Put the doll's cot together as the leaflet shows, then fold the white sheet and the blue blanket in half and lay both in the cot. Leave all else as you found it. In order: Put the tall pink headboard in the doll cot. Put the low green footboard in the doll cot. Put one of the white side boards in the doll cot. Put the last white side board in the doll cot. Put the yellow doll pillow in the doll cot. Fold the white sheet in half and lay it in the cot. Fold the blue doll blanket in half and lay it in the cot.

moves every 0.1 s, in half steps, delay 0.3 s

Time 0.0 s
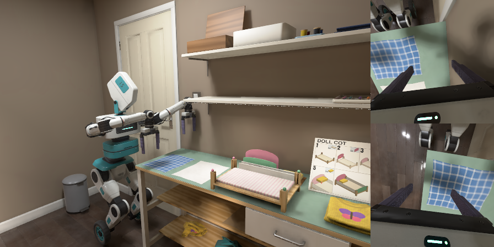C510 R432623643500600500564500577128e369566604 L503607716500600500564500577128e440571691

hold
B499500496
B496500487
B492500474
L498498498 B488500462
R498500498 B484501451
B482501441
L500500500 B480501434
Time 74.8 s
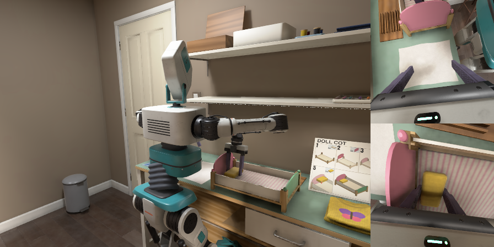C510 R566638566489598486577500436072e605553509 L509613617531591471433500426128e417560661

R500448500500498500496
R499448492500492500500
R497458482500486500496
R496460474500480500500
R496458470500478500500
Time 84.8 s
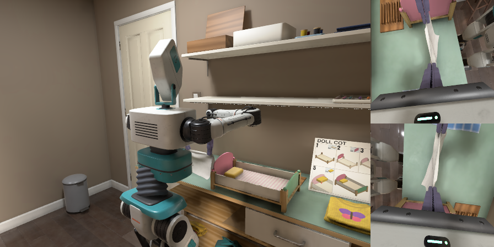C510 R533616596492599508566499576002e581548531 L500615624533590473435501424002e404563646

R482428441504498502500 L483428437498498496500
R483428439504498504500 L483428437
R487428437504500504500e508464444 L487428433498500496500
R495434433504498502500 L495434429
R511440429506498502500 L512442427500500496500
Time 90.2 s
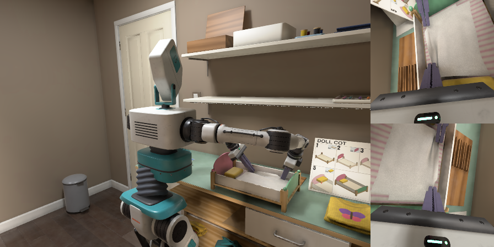C510 R628636541494588546560466573002e584559456 L595636569559580488440533427002e491563610

R492456493 L493454491
R475438482496500502500 L477440484498498504500
R460434471494500506500 L460436473494500506500
R450434466491500507500 L451434464491500507500
R443436462489500509500 L445436462491500509500
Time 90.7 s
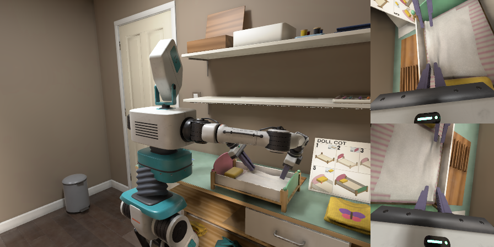C510 R628632541494588546559466573025e583558454 L595631568560579488440534427023e491560611

R441438461489500509500 L441438461489500509500e483452519
R436440465491500509500 L438440465489500509500e481454519
R429446481491500511500 L429446479491500509500e472464528
R422456498491498511500 L422458498493500510500
R418470524493498510500 L420472522495500512500
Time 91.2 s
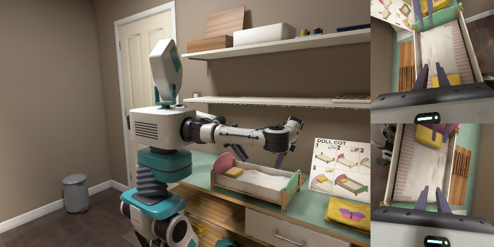C510 R614613531489591539562476575025e577555445 L581613559554582482439524425025e486548617

R419484542495498510503 L421486540497500512503
R422494552497498510500 L422496552499500512500
R422498554499500510500 L424498556499500512500
R422496556499500508500e522492534 L424498556499500512500
R424496556497498508503 L424500556501498510500
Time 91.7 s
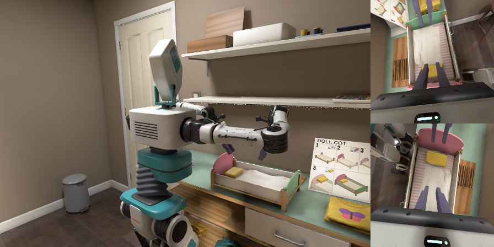C510 R591603535480593532563487577025e577554445 L558603562546586478437514423025e472540631

R424496556499498508500 L424502556501500510500
R424498554499500508500 L424502556499500512500
R424496554499500508500 L424498554499500512500
R424496556499500508500 L424498556501500512503
R426500557499500508500 L424500556501500510500
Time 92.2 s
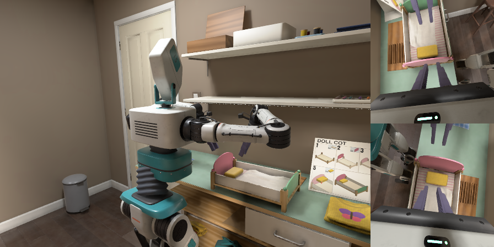C510 R571602549474592531563492577029e583553454 L538602576539590479437509423028e456539640

R428502557497500508503e519472570 L425504559499500510500
R427506561499500508500e517470573 L429510561499500510500
R431510563500500506504e514486577 L431514563501500510500
R437518563502500506500e508498583 L435518567503500510500
R441522566504500504505 L437524569503502508503e426512496
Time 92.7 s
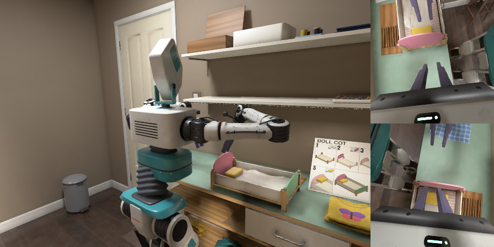C510 R550602564468590529564498577029e590551473 L517602591531593478437503423031e433541647

R443526568506502504500 L441530570504502506500e426514494
R445530568506502504500 L443532570506500506500e436514491
R449534568504502504500 L444534572506500506500
R449534568504502504500 L448534574506502504500
R449534568504502504500 L446536574506502504500
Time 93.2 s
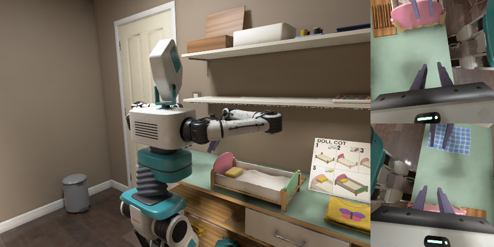C510 R532607583463588530564501577034e592549496 L499608610524595480436500423034e412546647

R451534566504500504504 L446536572506500506503
R451534568506500502500 L446534572506500506500
R451534568506502502505 L447534570504500506505
R449534568504502504500 L446536572504500504500
R449534568504502504503 L448536572506502504500
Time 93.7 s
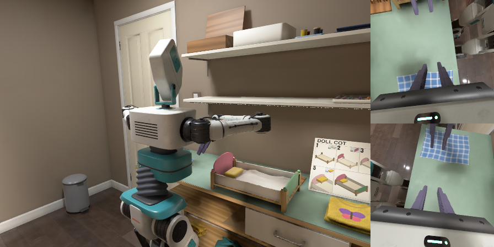C510 R516618603460586532565501576034e586556522 L482618632519597484435500424034e393552642

R451534568506502502500 L448534572506502506500
R451534568506502502500 L446534572506500506500
R451534568504502502500 L446536572506500504500e484502493
R449534568504502504503 L446536572506502504503e488500495
R451534568506502504500 L446534574506502504500e494504496
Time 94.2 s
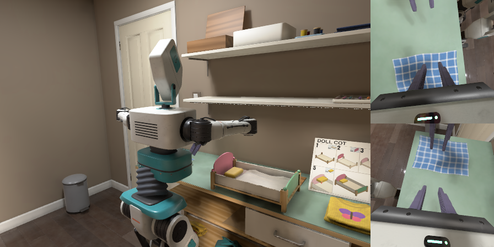C510 R502627623458583536566501576040e574564541 L467628652514598488434500425039e386555639

R451536568 L446534572506500506505e498506498
R453536569506502502500 L447536570506500506500e502504502
R455538563506502504500 L451538566506500506500
R466546550 L462548553506500504500
R475554536 L475556536
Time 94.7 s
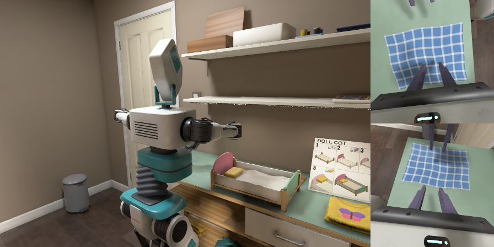C510 R487637642455581539566501575043e556572555 L452638672509599492433500425044e385556638

R489554519 L487554519
R497546508 L495544508
R502526502 L500524502
hold
hold
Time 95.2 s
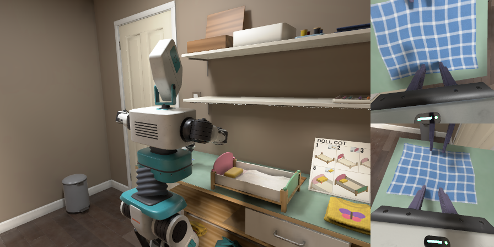C510 R479649651454579540567501575043e544580559 L444651683506600494433500425044e387559639

hold
R500504500
hold
R500506500
R500506500500500500490 L500502500500500500490
hold
R502506500498500500490 L498502500498500500490
R502506500498500500490
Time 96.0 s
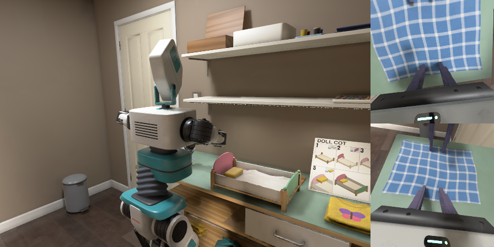C510 R479652652454579541567500574043e543582559 L444654683506600495433500425044e388560640

R500506500500500500490 L500504500
R500506498500500500490 L500504500500500500500
R500506498498500498490 L498504500
R502508500498500498491
R500508502498500500493 L500504500500500500490
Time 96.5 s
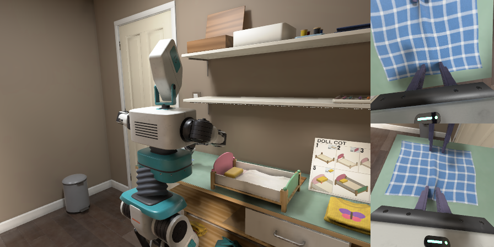C510 R479652652454578541567500574023e543582559 L444654683506600494433500425044e388560640

R502506502498500500495 L500504500500500500490
L500504500500500500490
hold
R498508498 L500504500500500500490
L500504500500500500490
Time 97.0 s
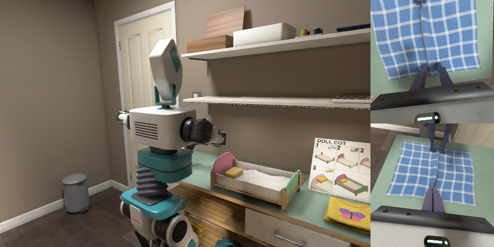C510 R479652652454579541567500574003e542582559 L444654683507600495433500426035e388560640

L500504500498500500490
hold
L500504500500500500492
L500504500500500500492
hold
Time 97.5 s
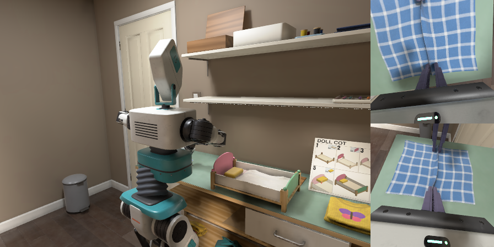C510 R479652652454579541567500574003e542582559 L444654683506600494433500426015e388560640

L500504498500500500495
hold
L498504498
L498504498498500500500
hold
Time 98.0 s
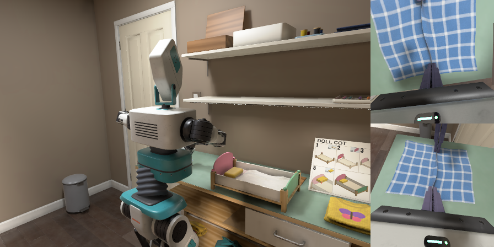C510 R479652652454579541567500574003e542582559 L444654683506600495433501426002e388560640

hold
hold
R497480492 L497478492
R495452484 L495448486
R493422485 L495420486498500500500
R491408487 L493410485
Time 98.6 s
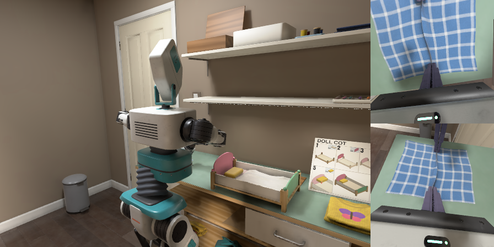C510 R479652652454579541567500574003e542582559 L444654683507600495433501426002e388560640

R491406483500500500500 L491408483
R492408475 L492408475
R495414462 L497414460
R496422448 L500422446
R501432434 L503432434
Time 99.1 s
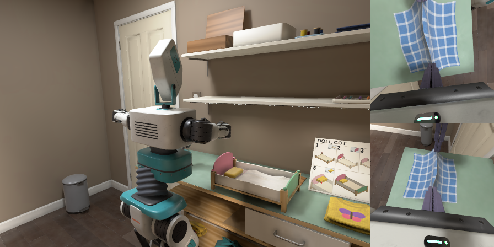C510 R477632648454579541567500574003e550570559 L443633679507600494433500426002e381556636

R504442426 L506440424
R506448422 L508446418
R510450421 L512450419
R518452419 L520452419
R524454420 L528454418
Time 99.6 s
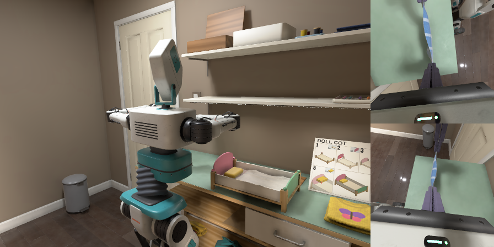C510 R477609630455579541567500574003e565554551 L443610661507600494433500426002e373554629

R534458422 L536456419496500496500
R542460425500498498500 L544458423495500492500
R550464428e548478427 L552462426493498491500e523480518
R557468430500498498500e546484419 L558466426493498491500
R561470432500496498500e543494415 L560468428495498490500
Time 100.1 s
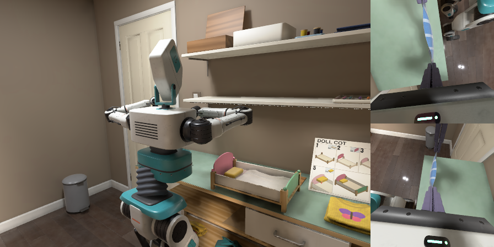C510 R484596608455579542567499574003e578547536 L450597639508599494433501426002e374552630

R561470432e539498409 L561468430495498490500
R561468432500498500500 L561468432493500491500
R563470433500498498500 L561470430493500491500
R563470435500496498500 L561468430495498490500
R563470433502496498500 L561468430495498490500e557460518
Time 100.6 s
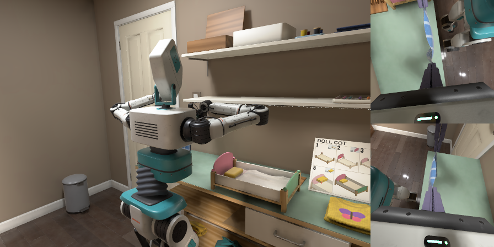C510 R500587589455579542566497575003e589544511 L466588619516598489435503424002e386544638

R565474433 L563472433495500490500e565456513
R567476433500498500500 L563474433495500492500
R569480435498498498500 L565478433495498492500
R569484435498498496500 L569482433495498490500
R571488437496498494500 L571486435495500490500
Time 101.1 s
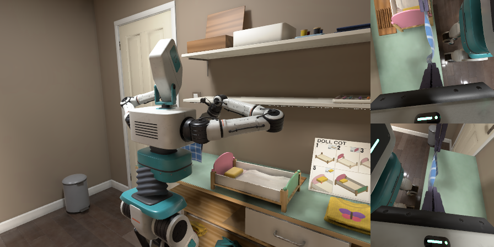C510 R518579570456579543565494576003e591548481 L483579600524596485436505424002e404533643

R575492437493498491500 L571490437495502490500e577466492
R575496437493500489500 L573494439497500492500
R575498437493500489500 L573498439497500492500
R577500438493500491500 L575498437495500490500
R577500440493500491500 L575498439495500490500
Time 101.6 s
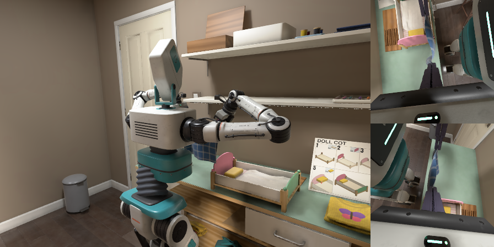C510 R537576552461583540564493577003e584551458 L502575582532593481436506423002e427523642

R575502439493502489500 L575498439495502492500e575480470
R575502439493502489500 L575500439495502492500
R577500440493500489500 L577498442497500492500
R575500437493500489500 L577498442497500490500
R575502437493502489500 L575500441495500490500
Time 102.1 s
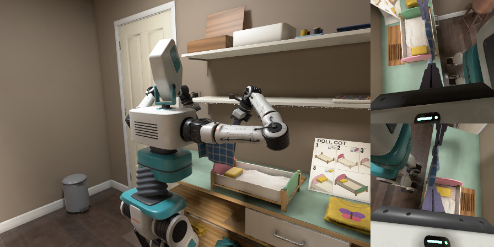C510 R558576535469588536564491577003e576552444 L523575564538590477436507423002e450518634

R575506439493502489500 L575502441495500492500
R574516443493500489500 L574512443497500492500
R572528445495500492500e483506481 L574526447497500492500
R568546451e480510478 L568542455e555516458
R563558459 L563558463e553522458
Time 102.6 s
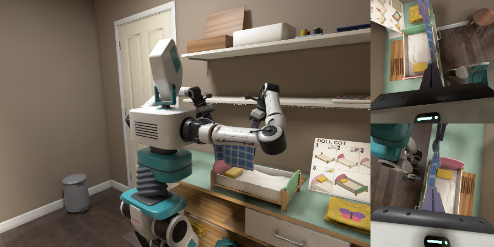C510 R577576520476592531563490577003e571553438 L542575548543586474437508423002e466517625

R557568466 L558568470
R552574474 L554574480
R548572496500502496500 L550572500502500496500
R547566516502502494500 L547568520504500494500
R544558531505500492500 L543560537507500492500
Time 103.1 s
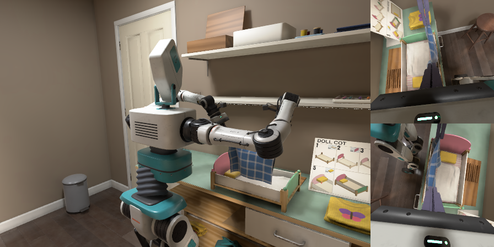C510 R595590507479593529563490577003e566555433 L560588536546585472437509423002e482523612

R539554543507500492500 L541556547506500494500
R539552545507500492500 L538554551506500494500
R539550545506500494500 L536552549508500495500
R537548545506500494500 L537548547508498495500
R535546543507502492500 L535548545507498492500
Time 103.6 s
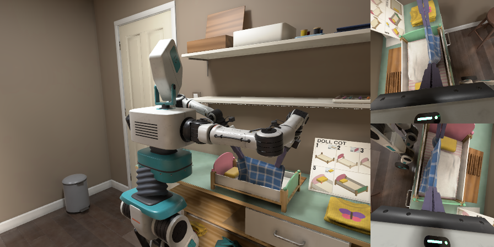C510 R609609513483593533563484576003e570554437 L574607542549584475437515424002e489535610

R533546539507502492500 L533546543507500492500
R533542539507500492500 L531542540506500494500
R531540536507500492500 L529540536508500495500
R529538534507502492500 L529540534508500495500
R528536532506500494500 L527538534506500494500
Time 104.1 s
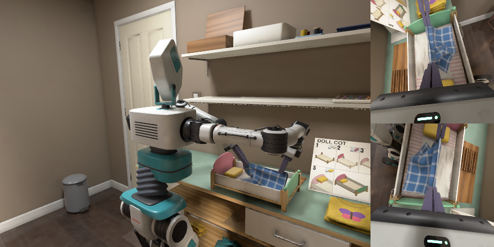C510 R618621524487592538562477575003e575556443 L583620553554582481438523425002e490542610

R528536532506500494500 L526534534506500494500
R524532530506500494500 L524532530506500494500
R520526524506500494500 L520526524504500494500e507510490
R513514513 L511514515e504504494
Le500502500
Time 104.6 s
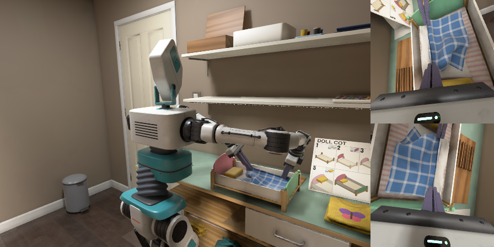C510 R626633534492589544560469574003e581559451 L591632563558580486439531427002e492552609

hold
hold
hold
hold
R489482487496502502500 L489482487498498504500
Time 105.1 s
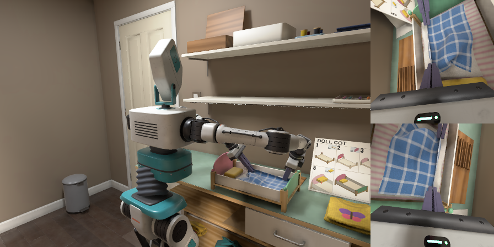C510 R629635537494588546559466573003e582559453 L593634566559580487440533427002e493552608

R476460472494502506500 L476462472496498506500
R471446464491500507500 L469448464494500506500
R467444461491500507500 L467444459491500507500
R467444459491500507500 L467444459491500509500
R467442459491498507500 L465442459491502507500
R465442459491498507500 L465442459491502507500
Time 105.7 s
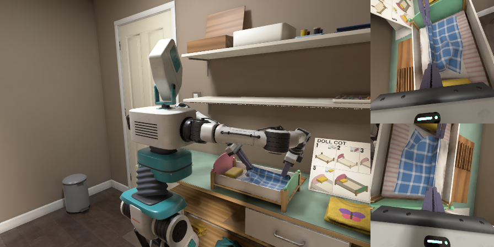C510 R623626531491590542561472574003e579557448 L588626560556581484439528426002e492547609

R465444459491500507500 L467444459493500508500
R465444457491500507500 L467444457493500508500
R465444459491500507500 L465444457492500505500
R467444461491500507500 L467446461492500505500
R467446463491500507500 L469446464491500507500
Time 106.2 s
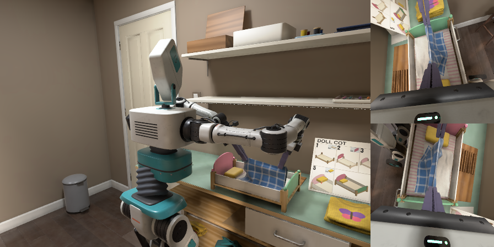C510 R614611519485593535563482576003e574554441 L579609548550584478438518424002e489537610

R471446466e491504487 L471446464
R474448468e489506487 L474446468
R480452474500498502500e493502491 L480452474
R485462483e496500496 L485462481
R493480491e500502500 L491480489
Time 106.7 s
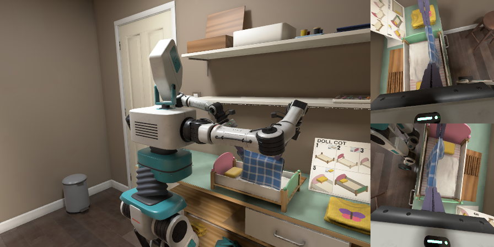C510 R604594508481594529564489576003e569554436 L569593537547584473437511423002e486527609

R496494496
hold
hold
hold
hold
